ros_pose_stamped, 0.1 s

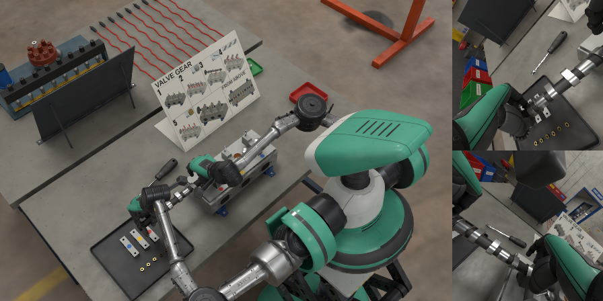R 452 247 155, 20 1 -98, 98 6 20, 26, tips 15 18 124, 15 75 125, 7 43 74, -10 40 66, -21 39 60. L 442 445 133, -21 13 -97, -98 -5 21, 2, tips 15 -34 124, 16 -58 126, 7 -45 63, -10 -43 56, -22 -42 51. Base. Camera -257 697 1404, 47 -38 -80, -65 -76 -2
right_pose: {position: {x: 0.4524, y: 0.2467, z: 0.1554}, orientation: {x: 0.683, y: 0.723, z: 0.072, w: 0.070}}
right_gripper: {position: 0.0257}
right_thumb: {thumb_x: 0.0147, thumb_y: 0.0184, thumb_z: 0.1238}
right_index: {index_x: 0.0149, index_y: 0.0751, index_z: 0.1251}
right_middle: {middle_x: 0.0065, middle_y: 0.0431, middle_z: 0.0740}
right_ring: {ring_x: -0.0096, ring_y: 0.0404, ring_z: 0.0657}
right_little: {little_x: -0.0209, little_y: 0.0394, little_z: 0.0596}
left_pose: {position: {x: 0.4415, y: 0.4446, z: 0.1330}, orientation: {x: 0.714, y: -0.689, z: -0.122, w: 0.029}}
left_gripper: {position: 0.0023}
left_thumb: {thumb_x: 0.0155, thumb_y: -0.0340, thumb_z: 0.1239}
left_index: {index_x: 0.0159, index_y: -0.0578, index_z: 0.1257}
left_middle: {middle_x: 0.0065, middle_y: -0.0449, middle_z: 0.0626}
left_ring: {ring_x: -0.0098, ring_y: -0.0426, ring_z: 0.0558}
left_little: {little_x: -0.0220, little_y: -0.0416, little_z: 0.0510}
base: {forward: 0.0000, left: 0.0000, turn_left: 0.000}

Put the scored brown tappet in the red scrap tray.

right_pose: {position: {x: 0.4522, y: 0.2429, z: 0.1890}, orientation: {x: 0.683, y: 0.723, z: 0.072, w: 0.070}}
right_gripper: {position: 0.0271}
right_thumb: {thumb_x: 0.0148, thumb_y: 0.0173, thumb_z: 0.1238}
right_index: {index_x: 0.0149, index_y: 0.0758, index_z: 0.1250}
right_middle: {middle_x: 0.0065, middle_y: 0.0437, middle_z: 0.0734}
right_ring: {ring_x: -0.0097, ring_y: 0.0407, ring_z: 0.0656}
right_little: {little_x: -0.0207, little_y: 0.0394, little_z: 0.0596}
left_pose: {position: {x: 0.4412, y: 0.4439, z: 0.1360}, orientation: {x: 0.715, y: -0.688, z: -0.121, w: 0.029}}
left_gripper: {position: 0.0000}
left_thumb: {thumb_x: 0.0209, thumb_y: -0.0630, thumb_z: 0.1109}
left_index: {index_x: 0.0220, index_y: -0.0278, index_z: 0.1108}
left_ring: {ring_x: -0.0098, ring_y: -0.0420, ring_z: 0.0561}
left_little: {little_x: -0.0217, little_y: -0.0417, little_z: 0.0511}
base: {forward: 0.0001, left: -0.0001, turn_left: 0.000}
